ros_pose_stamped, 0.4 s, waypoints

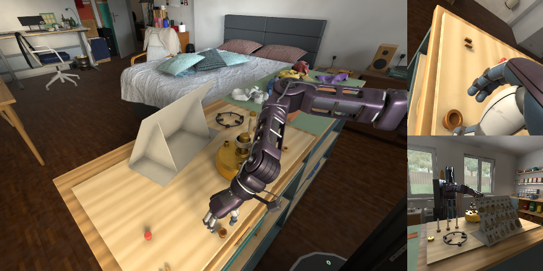R 565 -182 67, 0 0 -100, 100 1 0, 40, tips 13 13 105, 20 66 106, 6 66 105, -8 34 55, -18 32 50. Base. Camera 692 93 573, -22 -79 -58, -96 28 -1
pose: {position: {x: 0.5650, y: -0.1819, z: 0.0666}, orientation: {x: -0.704, y: -0.710, z: -0.001, w: 0.001}}
gripper: {position: 0.0400}
thumb: {thumb_x: 0.0127, thumb_y: 0.0131, thumb_z: 0.1049}
index: {index_x: 0.0197, index_y: 0.0657, index_z: 0.1057}
middle: {middle_x: 0.0055, middle_y: 0.0658, middle_z: 0.1051}
ring: {ring_x: -0.0081, ring_y: 0.0338, ring_z: 0.0554}
little: {little_x: -0.0182, little_y: 0.0324, little_z: 0.0495}
base: {forward: 0.0000, left: 0.0000, turn_left: 0.000}

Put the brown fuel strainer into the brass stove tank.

pose: {position: {x: 0.5625, y: -0.1824, z: 0.0339}, orientation: {x: -0.704, y: -0.710, z: -0.001, w: 0.001}}
gripper: {position: 0.0397}
thumb: {thumb_x: 0.0128, thumb_y: 0.0132, thumb_z: 0.1050}
index: {index_x: 0.0203, index_y: 0.0652, index_z: 0.1061}
middle: {middle_x: 0.0057, middle_y: 0.0654, middle_z: 0.1050}
ring: {ring_x: -0.0081, ring_y: 0.0338, ring_z: 0.0548}
little: {little_x: -0.0178, little_y: 0.0324, little_z: 0.0487}
base: {forward: 0.0001, left: 0.0000, turn_left: 0.000}
